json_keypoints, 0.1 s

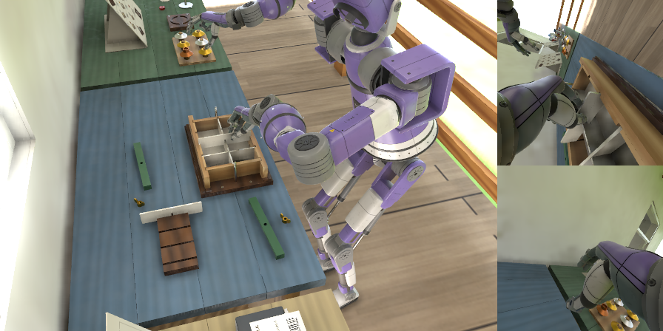R 394 -531 223, 52 -22 -83, 54 -66 52, 67, tips 15 6 124, 23 88 125, 6 88 125, -10 40 66. L 405 -145 66, 55 -12 -83, 13 99 -6, 0, tips 15 -41 124, 24 -55 126, 7 -55 126, -10 -39 61. Base. Camera 749 875 946, -26 -68 -69, -93 37 0
{"right": {"points": [331.9, -504.6, 322.3, 370.3, -502.3, 200.6, 417.7, -559.8, 245.6], "thumb": [14.9, 5.6, 124.1], "index": [23.4, 87.8, 125.4], "middle": [6.0, 87.6, 125.1], "ring": [-9.8, 39.6, 65.6]}, "left": {"points": [338.5, -130.2, 165.1, 405.9, -134.9, 65.5, 403.3, -154.7, 66.6], "thumb": [15.1, -40.7, 124.4], "index": [24.2, -54.6, 125.5], "middle": [6.6, -55.2, 125.5], "ring": [-10.2, -38.8, 61.0]}, "base": [0.0, 0.0, 0.000]}

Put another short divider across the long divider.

{"right": {"points": [331.9, -504.7, 322.2, 370.2, -502.3, 200.4, 417.8, -560.0, 245.5], "thumb": [14.6, 5.7, 124.0], "index": [23.4, 87.6, 125.4], "middle": [5.9, 87.5, 125.1]}, "left": {"points": [338.4, -130.1, 147.0, 406.0, -134.9, 47.5, 403.3, -154.7, 48.6], "thumb": [16.2, -53.8, 119.5], "index": [22.5, -47.6, 122.9], "middle": [5.9, -48.2, 122.3]}, "base": [0.1, 0.1, 0.000]}
